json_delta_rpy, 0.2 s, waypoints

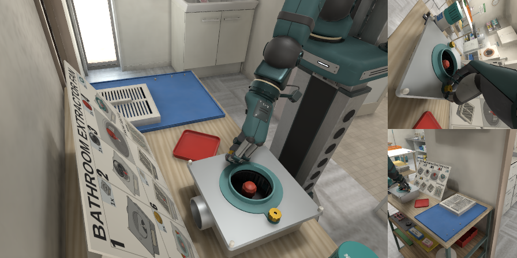R 556 242 100, 32 -22 -92, 59 81 1, 15, tips 14 31 124, 21 62 125, 4 60 125. Base. Camera 837 544 496, -38 -67 -64, -89 45 5

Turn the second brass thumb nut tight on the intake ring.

{"arm": {"position": {"x": 1.5, "y": -0.9, "z": -1.0}, "rotation": {"roll": 11.3, "pitch": 13.2, "yaw": -20.2}, "grip": 0.00, "thumb": {"thumb_x": 1.7, "thumb_y": 10.2, "thumb_z": -3.0}, "index": {"index_x": -0.2, "index_y": -6.7, "index_z": -2.5}, "middle": {"middle_x": 0.1, "middle_y": -3.0, "middle_z": -0.7}}}
